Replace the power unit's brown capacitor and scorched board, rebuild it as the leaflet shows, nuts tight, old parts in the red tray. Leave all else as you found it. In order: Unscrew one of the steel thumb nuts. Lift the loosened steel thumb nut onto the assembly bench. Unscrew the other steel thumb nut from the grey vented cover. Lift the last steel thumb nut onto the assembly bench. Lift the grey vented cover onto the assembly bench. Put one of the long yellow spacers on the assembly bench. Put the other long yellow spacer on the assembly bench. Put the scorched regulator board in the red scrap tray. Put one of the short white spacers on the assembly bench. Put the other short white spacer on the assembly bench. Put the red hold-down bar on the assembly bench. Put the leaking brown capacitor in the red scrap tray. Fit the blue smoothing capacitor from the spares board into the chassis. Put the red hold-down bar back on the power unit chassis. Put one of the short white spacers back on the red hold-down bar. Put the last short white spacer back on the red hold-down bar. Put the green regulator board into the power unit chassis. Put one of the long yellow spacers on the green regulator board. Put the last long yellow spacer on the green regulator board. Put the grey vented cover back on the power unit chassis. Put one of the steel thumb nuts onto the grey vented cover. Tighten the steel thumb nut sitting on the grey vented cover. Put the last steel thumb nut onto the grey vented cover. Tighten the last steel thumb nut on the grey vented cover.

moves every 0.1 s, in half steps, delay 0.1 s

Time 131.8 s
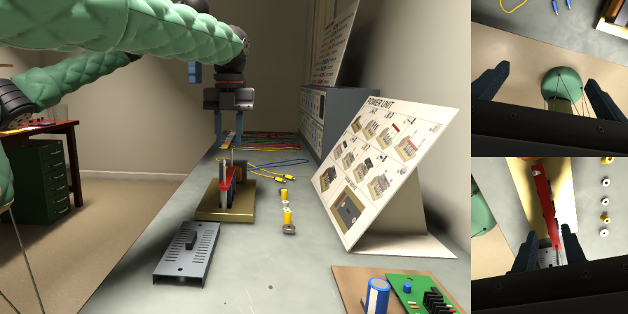C513 R497530431500600500600500492034e431472322 L468494510500600500497500400110e384458602

R498554498
R498564498
R498560498
R498548500e511528508
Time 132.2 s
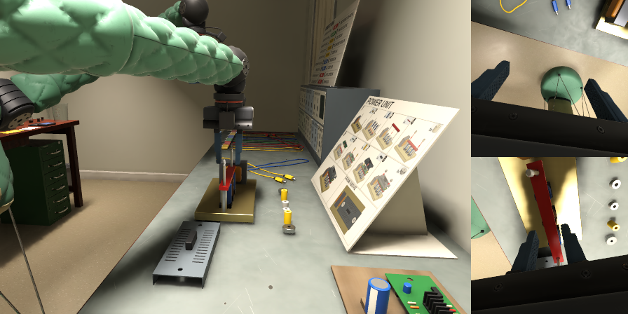C513 R497541431500600500600500492034e432476322 L468494510500600500497500400110e384458602

R496530499
R496520499
R498508498
hold
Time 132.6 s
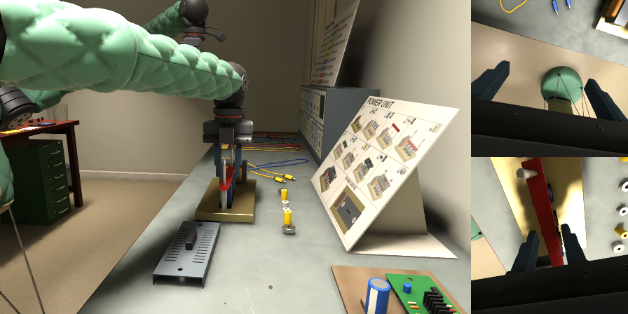C513 R497548431500600500600500492034e433480322 L468494510500600500497500400110e383458602

hold
R498496498500502500466
hold
hold
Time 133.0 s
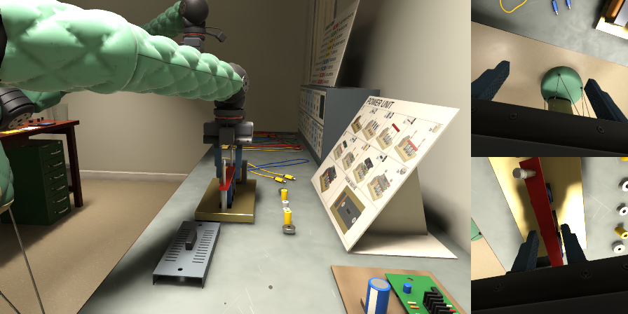C513 R497548431500600500600500491034e433480322 L468494510500600500497500400110e383458602

hold
hold
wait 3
R498476500
R498454500
